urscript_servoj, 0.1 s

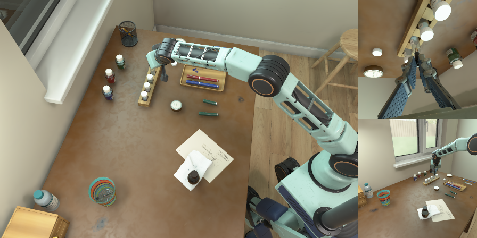R joints -26 56 -3 55 -23 41 46, 789 256 102, 57 -6 -82, 12 99 0, 8. Torso joints 227. Camera 29 638 1054, 42 -29 -86, -55 -83 1
servoj([-0.4551, 0.9826, -0.0557, 0.9529, -0.4060, 0.7077, 0.7977])
rq_move(240)
set_torso([0.227])

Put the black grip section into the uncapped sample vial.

servoj([-0.4595, 0.9913, -0.0619, 0.9653, -0.4085, 0.6881, 0.8088])
rq_move(244)
